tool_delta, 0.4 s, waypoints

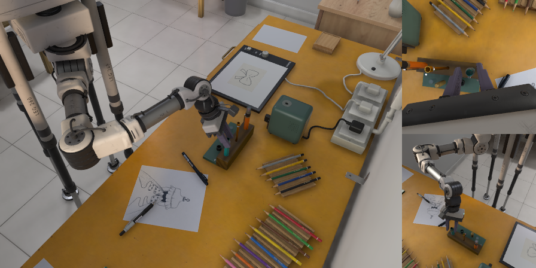R 99 852 728, 45 88 -12, -26 0 -97, 31. Base. Camera 1825, 1 75 66, 100 -1 0

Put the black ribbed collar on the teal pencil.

R506499487501500500500
